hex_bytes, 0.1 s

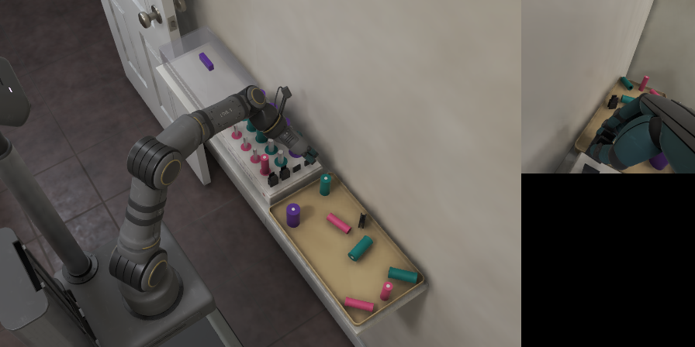R 71 1235 875, 43 87 24, 53 -3 -85, 9, tips 13 28 104, 17 49 106, 4 50 105. Base. Camera 1347, -4 83 55, 100 4 0

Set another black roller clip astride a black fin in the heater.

800800800800800800FFF800800800800800800800800800800800800
